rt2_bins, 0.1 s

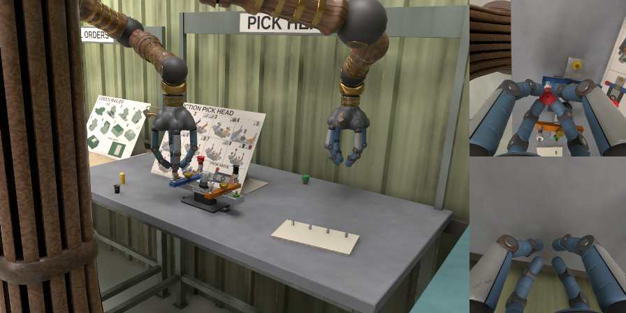R 766 -380 137, 0 0 -100, 54 84 0, 29, tips 0 -24 179, 25 0 179, 0 24 178, -25 0 179. L 359 -4 135, 0 0 -100, 60 80 0, 22, tips 0 21 179, 21 0 178, 0 -21 179, -21 0 178. Base. Camera -523 -940 507, 76 60 -26, 63 -78 3

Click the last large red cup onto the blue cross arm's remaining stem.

0 128 128 128 128 128 128 217 128 128 128 128 128 128 128 128 128 128 128 128 128 128 128 128 128 128 245 128 131 130 132 128 131 128 123 131 124 128 131 128 128 128
